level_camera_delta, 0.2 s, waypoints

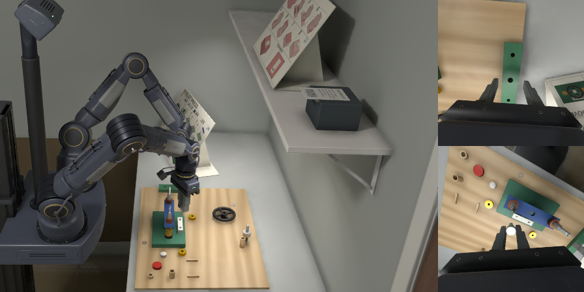R -42 1042 1522, 0 100 0, -57 0 82, 20. L -71 1142 1836, 0 100 0, -7 0 100, 55. Base. Camera 1190, 4 47 88, 100 -8 0

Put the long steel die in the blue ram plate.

R466498529500500500496 B500500500
